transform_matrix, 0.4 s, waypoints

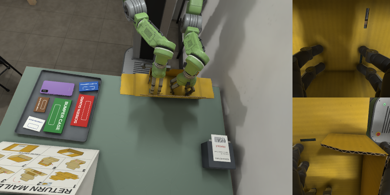R 505 36 20, 0 0 -100, -100 -4 0, 126, tips 19 -74 147, 18 75 146, -18 75 146, -18 -72 147. L 551 173 18, 5 -1 -100, -3 100 -1, 61, tips 18 38 147, 18 -39 146, -18 -38 146, -18 38 146. Base. Camera 976 -60 808, -41 6 -91, -7 99 10
right matrix: 0.040 -0.999 0.003 0.505 -0.999 -0.040 0.000 0.036 0.000 -0.003 -1.000 0.020; gripper: 0.126; thumb: 0.019 -0.074 0.147; index: 0.018 0.075 0.146; middle: -0.018 0.075 0.146; ring: -0.018 -0.072 0.147
left matrix: -0.998 -0.034 0.052 0.551 -0.034 0.999 -0.006 0.173 -0.052 -0.007 -0.999 0.018; gripper: 0.061; thumb: 0.018 0.038 0.147; index: 0.018 -0.039 0.146; middle: -0.018 -0.038 0.146; ring: -0.018 0.038 0.146
base: 0.000 0.000 0.000

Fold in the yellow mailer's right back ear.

right matrix: 0.038 -0.999 0.001 0.482 -0.999 -0.038 0.016 0.007 -0.016 -0.002 -1.000 0.018; index: 0.018 0.074 0.147; middle: -0.018 0.073 0.147; ring: -0.018 -0.075 0.146
left matrix: -0.998 -0.027 0.054 0.549 -0.027 1.000 -0.001 0.173 -0.054 -0.003 -0.999 0.007; gripper: 0.079; thumb: 0.018 0.043 0.147; index: 0.018 -0.052 0.147
